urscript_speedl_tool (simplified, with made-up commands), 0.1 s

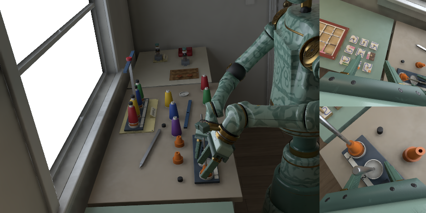R 95 895 1255, -28 86 -43, -84 0 54, 64. L 63 694 926, -57 82 -3, -3 1 100, 66. Base. Camera 936, -5 45 89, 99 11 0

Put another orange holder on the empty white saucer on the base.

right: speedl(in_tool([0.110, 0.004, -0.215, 0.00, 0.00, 0.00]), a=5)
right: rq_move(106)
left: speedl(in_tool([-0.015, 0.232, 0.089, 0.06, -0.12, -0.06]), a=5)
left: rq_move(102)
set_base([0.000, 0.000, 0.00])
